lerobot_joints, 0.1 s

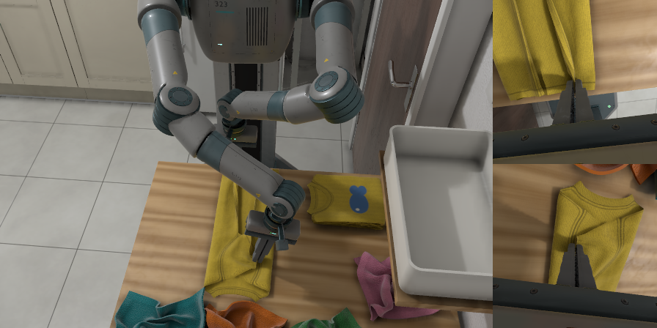R joints 82 -9 -109 52 88 -84 66, 665 59 28, -1 -24 -97, -5 -97 24, 2. L joints 92 2 -124 126 70 -62 126, 345 -17 25, 0 0 -100, -5 -100 0, 4. Torso joints 723. Base. Camera 1392 65 1184, -68 -3 -74, -4 100 -1
{"right_j1.pos": 81.8, "right_j2.pos": -8.7, "right_j3.pos": -108.7, "right_j4.pos": 52.3, "right_j5.pos": 88.0, "right_j6.pos": -84.0, "right_j7.pos": 65.9, "right_grip.pos": 2, "left_j1.pos": 91.9, "left_j2.pos": 2.2, "left_j3.pos": -124.4, "left_j4.pos": 126.4, "left_j5.pos": 69.5, "left_j6.pos": -61.8, "left_j7.pos": 125.9, "left_grip.pos": 3, "t1.pos": 722.9, "forward.pos": 0.0, "left.pos": 0.0, "turn_left.pos": 0.0}

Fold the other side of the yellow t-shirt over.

{"right_j1.pos": 81.8, "right_j2.pos": -8.9, "right_j3.pos": -108.6, "right_j4.pos": 51.9, "right_j5.pos": 88.1, "right_j6.pos": -84.2, "right_j7.pos": 65.7, "right_grip.pos": 19, "left_j1.pos": 92.0, "left_j2.pos": 2.5, "left_j3.pos": -124.4, "left_j4.pos": 126.4, "left_j5.pos": 69.6, "left_j6.pos": -61.7, "left_j7.pos": 125.6, "left_grip.pos": 19, "t1.pos": 722.9, "forward.pos": 0.1, "left.pos": 0.0, "turn_left.pos": 0.0}
